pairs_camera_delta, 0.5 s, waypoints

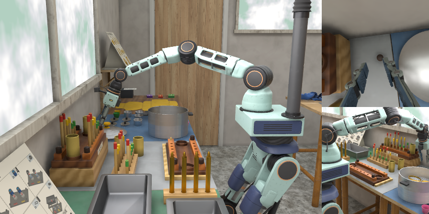R -310 96 1641, -39 91 12, -17 -20 96, 39. Base. Camera 541, 0 -98 -21

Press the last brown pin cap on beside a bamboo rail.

position x=-27 y=+24 z=+10 rotation rx=-0.2 ry=+0.0 rz=+2.0
